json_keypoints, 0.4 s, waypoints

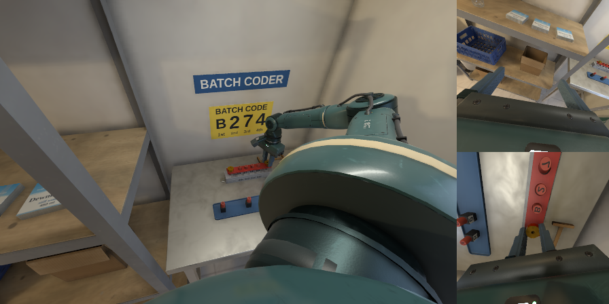R 323 -613 75, 0 0 -100, 97 -24 0, 25. L 283 373 352, 76 -41 -49, -47 -88 2, 110. Base. Head -49 39. Camera 86 -65 595, 51 -59 -63, -75 -66 0
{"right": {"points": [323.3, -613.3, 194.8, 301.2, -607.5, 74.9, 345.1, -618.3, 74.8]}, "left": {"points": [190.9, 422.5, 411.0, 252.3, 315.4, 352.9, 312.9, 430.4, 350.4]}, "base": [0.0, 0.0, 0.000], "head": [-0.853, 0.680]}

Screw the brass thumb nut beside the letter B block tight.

{"right": {"points": [323.9, -612.0, 194.8, 314.5, -595.4, 74.8, 331.2, -628.8, 74.7]}, "left": {"points": [190.8, 422.6, 411.0, 252.3, 315.5, 352.9, 312.9, 430.5, 350.4]}, "base": [-0.2, 0.0, 0.000], "head": [-0.851, 0.680]}
